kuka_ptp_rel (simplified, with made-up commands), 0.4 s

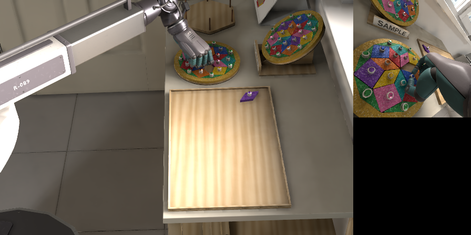R joints -54 89 229 -37 -82 82, 572 545 14, 0 0 -100, 91 -41 0, 0, tips 17 33 104, 19 60 105, 7 33 77, -8 29 70, -17 31 62. Torso joints 511. Camera 874 -870 1154, -19 70 -68, 97 22 -4

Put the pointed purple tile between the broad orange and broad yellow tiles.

PTP_REL {A1 0.22, A2 1.34, A3 -2.0, A4 0.16, A5 -0.36, A6 -1.80}
GRIP(6.9)
SET_thumb({thumb_x 0.0, thumb_y -2.3, thumb_z -0.6})
SET_index({index_x -0.5, index_y 3.2, index_z 0.5})
SET_middle({middle_x -0.9, middle_y 2.2, middle_z 7.1})
SET_ring({ring_x -0.9, ring_y 1.7, ring_z 8.2})
SET_little({little_x -0.8, little_y 0.3, little_z 4.2})
